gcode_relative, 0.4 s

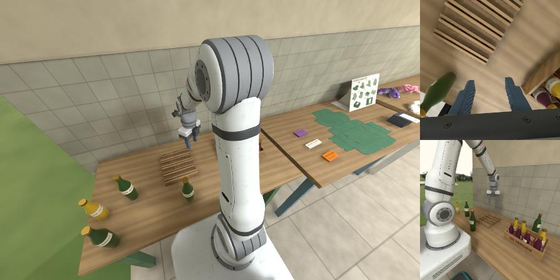R 496 13 248, 1 0 -100, 59 -81 1, 46. Base. Camera -1 119 769, 65 -27 -71, -39 -92 0

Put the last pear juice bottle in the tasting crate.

G91 G1 X-14.3 Y95.5 Z7.6
